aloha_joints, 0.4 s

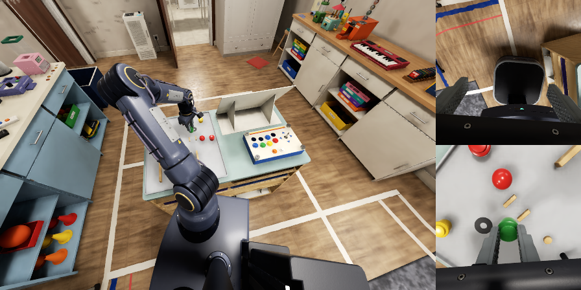R joints 24 40 -67 97 44 50 95, 206 -608 93, 0 0 -100, 31 95 0, 23. L joints -23 17 2 86 -19 86 28, 425 131 376, 0 0 -100, 0 -100 0, 110. Torso joints 473. Base. Head -83 57. Camera -19 -71 754, 6 -55 -83, -99 -12 0
[-0.404, 0.288, 0.033, 1.509, -0.326, 1.503, 0.485, 1.00, 0.419, 0.697, -1.169, 1.699, 0.771, 0.871, 1.656, 0.21, 0.473, 0.000, 0.000, 0.000, -1.451, 0.986]

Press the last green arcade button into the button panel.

[-0.403, 0.289, 0.033, 1.509, -0.326, 1.501, 0.485, 1.00, 0.569, 0.552, -1.183, 1.858, 0.751, 0.806, 1.394, 0.00, 0.474, 0.000, 0.000, 0.000, -1.449, 0.986]
